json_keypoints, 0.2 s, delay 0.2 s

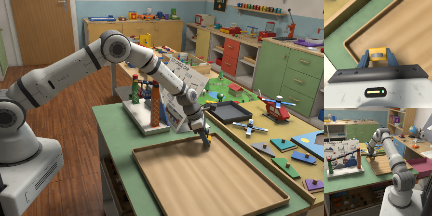R 423 -649 38, 0 -47 -88, -100 -1 0, 43. Base. Camera -596 -618 668, 89 15 -43, 19 -98 4
{"arm": {"points": [422.2, -592.4, 144.4, 454.1, -648.4, 38.4, 391.0, -649.1, 38.6]}, "base": [0.0, 0.0, 0.000]}

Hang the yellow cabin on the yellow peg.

{"arm": {"points": [389.1, -523.8, 189.9, 416.7, -579.9, 84.0, 363.0, -580.7, 84.1]}}
